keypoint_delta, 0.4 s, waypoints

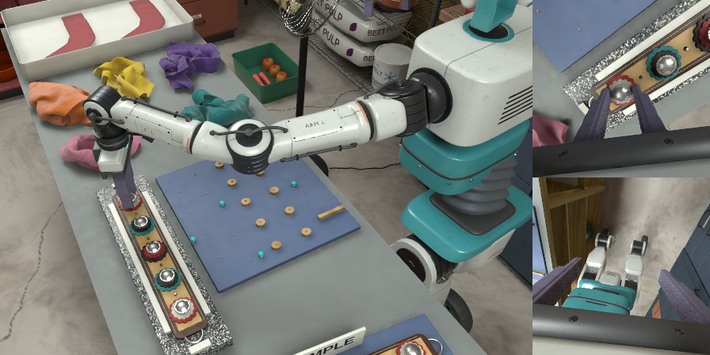R 331 643 1292, 6 95 -31, 84 12 54, 128. L -315 860 800, 0 100 0, 5 0 -100, 37. Base. Camera 923, 0 71 71, 100 0 0

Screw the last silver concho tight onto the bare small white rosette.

R500500500 L500500501543500522457500477 B500500500
